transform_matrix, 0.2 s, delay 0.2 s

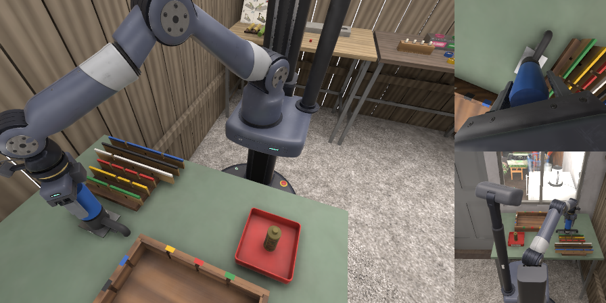R 588 -310 110, 0 1 -100, -69 -73 -1, 68. Base. Camera 715 136 590, -64 -26 -72, -38 92 0
matrix: 0.726 -0.688 0.003 0.588 -0.688 -0.726 0.007 -0.310 -0.003 -0.008 -1.000 0.110; gripper: 0.068
base: 0.000 0.000 0.000

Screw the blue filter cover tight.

matrix: 0.727 -0.687 0.003 0.589 -0.687 -0.727 0.004 -0.309 -0.001 -0.005 -1.000 0.111; gripper: 0.028
